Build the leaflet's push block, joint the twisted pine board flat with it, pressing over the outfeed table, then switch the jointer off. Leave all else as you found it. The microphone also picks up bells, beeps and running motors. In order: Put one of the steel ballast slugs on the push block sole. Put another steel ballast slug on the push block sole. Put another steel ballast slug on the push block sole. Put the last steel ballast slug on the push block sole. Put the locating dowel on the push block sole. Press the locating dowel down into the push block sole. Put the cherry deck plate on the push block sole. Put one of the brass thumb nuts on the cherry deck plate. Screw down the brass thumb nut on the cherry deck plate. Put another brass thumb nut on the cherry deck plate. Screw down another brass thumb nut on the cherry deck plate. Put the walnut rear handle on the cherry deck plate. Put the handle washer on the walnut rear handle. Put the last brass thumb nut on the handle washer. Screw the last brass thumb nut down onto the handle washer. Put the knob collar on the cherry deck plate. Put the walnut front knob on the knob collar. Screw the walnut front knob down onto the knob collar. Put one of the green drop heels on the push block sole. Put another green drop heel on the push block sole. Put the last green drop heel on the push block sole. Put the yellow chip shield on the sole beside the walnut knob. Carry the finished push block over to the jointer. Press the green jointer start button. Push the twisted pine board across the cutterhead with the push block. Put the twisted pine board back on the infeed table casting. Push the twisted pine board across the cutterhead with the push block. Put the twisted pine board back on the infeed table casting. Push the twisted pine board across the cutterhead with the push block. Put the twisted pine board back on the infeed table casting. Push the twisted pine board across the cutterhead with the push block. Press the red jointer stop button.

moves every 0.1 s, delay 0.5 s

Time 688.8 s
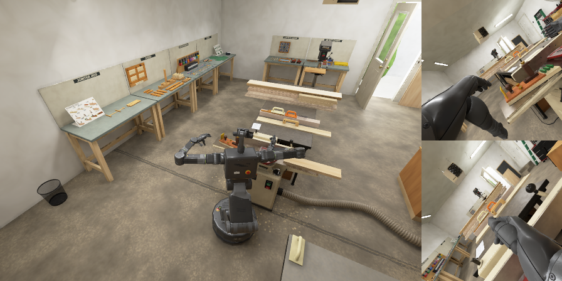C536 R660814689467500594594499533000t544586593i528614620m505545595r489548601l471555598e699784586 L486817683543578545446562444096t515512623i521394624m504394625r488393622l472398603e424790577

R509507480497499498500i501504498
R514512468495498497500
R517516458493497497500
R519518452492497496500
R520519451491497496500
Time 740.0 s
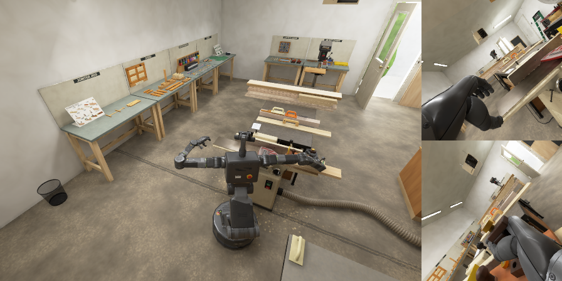C536 R748819636430488571572493569000t515548619i521551625m504543621r487547622l471556609e700788570 L487816671544578545445562444057t515489625i521417625m504417626r488416622l473415609e424791565

hold
hold
hold
R497494500
R496493500
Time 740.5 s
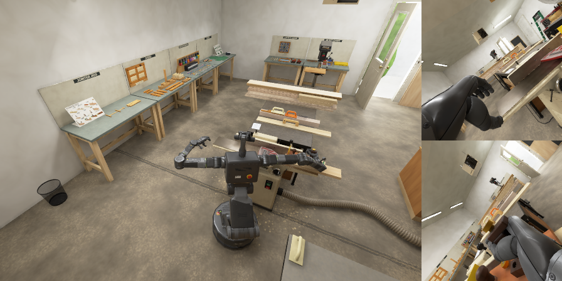C536 R749818636430486571572494569000t515548619i521551625m504543621r487547622l471556609e700790571 L487816671544578545445562444057t515489625i521417625m504417626r488416622l473415609e424791565

Rl502500500
hold
R498496500
hold
hold
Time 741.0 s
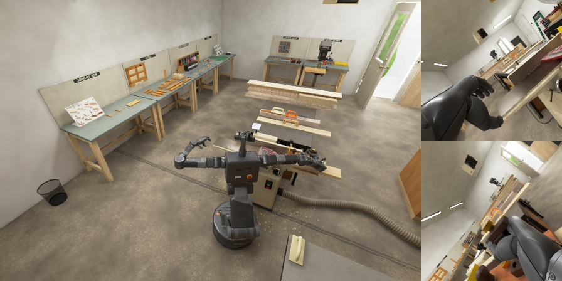C536 R749818636431487571572494569000t515548619i521551625m504543621r487547622l470557609e700789571 L487816671544578544445562444057t515489625i521417625m504417626r488416622l473415609e424791565

hold
hold
hold
hold
hold
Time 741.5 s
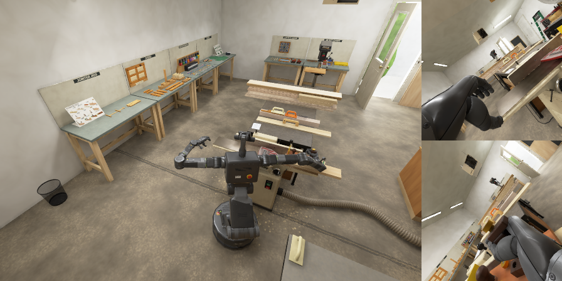C536 R749818636431486571572494569000t515548619i521551625m504543621r487547622l471557609e700789571 L487816671544578544445562444057t515489625i521417625m504417626r488416622l473415609e424791565

hold
hold
Rl502501501
hold
Rl503500500
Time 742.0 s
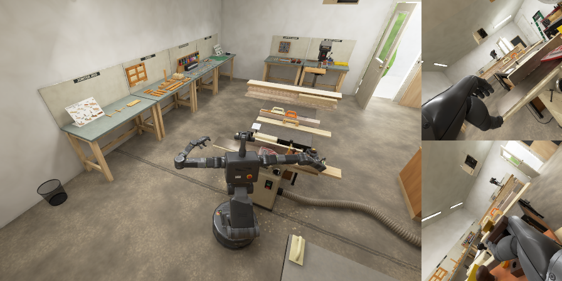C536 R749818636431486571572494569000t515548619i521551625m504543621r487547622l471557609e700789571 L487816671544578544445562444057t515489625i521417625m504417626r488416622l473415609e424791565

Rl503498500
hold
Rl501500500
Rl501500500
hold
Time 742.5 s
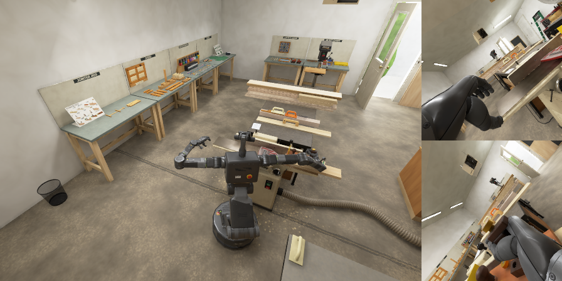C536 R749818636431486571572494569000t515548619i521551625m504543621r487547622l471558609e700789571 L487816671544578544445562444057t515489625i521417625m504417626r488416622l473415609e424791565

hold
Rl502499500
hold
hold
hold
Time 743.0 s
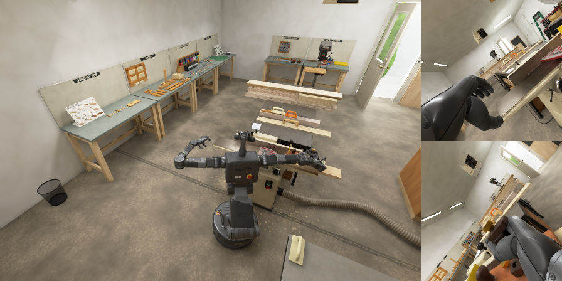C536 R749818636431486571572494569000t515548619i521551625m504543621r487547622l471556609e700789571 L487816671544578544445562444057t515489625i521417625m504417626r488416622l473415609e424791565

hold
hold
hold
hold
hold
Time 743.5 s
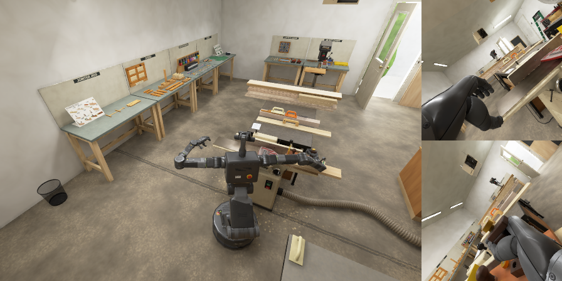C536 R749818636431486571572494569000t515548619i521551625m504543621r487547622l471556609e700789571 L487816671544578544445562444057t515489625i521417625m504417626r488416622l473415609e424791565

hold
hold
hold
hold
hold
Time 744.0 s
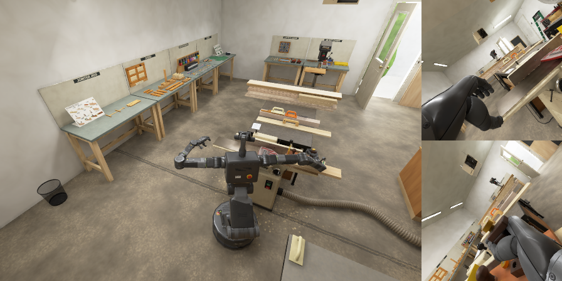C536 R749818636431486571572494569000t515548619i521551625m504543621r487547622l471555609e700789571 L487816671544578544445562444057t515489625i521417625m504417626r488416622l473415609e424791565

hold
hold
hold
Rl501500500
hold
